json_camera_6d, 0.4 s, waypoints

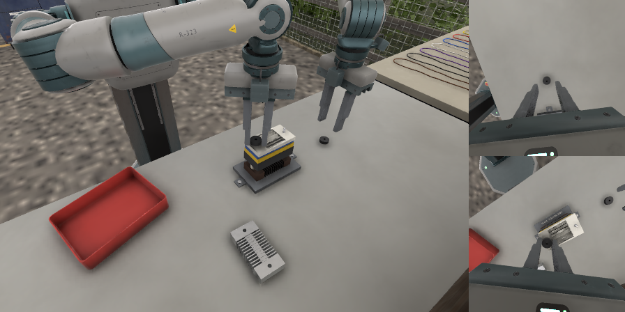R 48 -39 589, 0 72 70, 100 6 -7, 26. L 261 -95 715, 1 72 70, 53 59 -61, 45. Base. Camera 512, -1 -72 -70
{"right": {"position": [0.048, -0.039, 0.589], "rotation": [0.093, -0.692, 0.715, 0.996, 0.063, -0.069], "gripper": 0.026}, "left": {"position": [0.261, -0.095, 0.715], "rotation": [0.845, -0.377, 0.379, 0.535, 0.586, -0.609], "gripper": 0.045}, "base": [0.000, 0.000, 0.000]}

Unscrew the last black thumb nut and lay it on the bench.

{"right": {"position": [0.049, -0.042, 0.587], "rotation": [-0.836, -0.381, 0.394, 0.548, -0.584, 0.599], "gripper": 0.013}, "left": {"position": [0.261, -0.095, 0.715], "rotation": [0.845, -0.377, 0.379, 0.535, 0.586, -0.609], "gripper": 0.045}, "base": [0.000, 0.000, 0.000]}
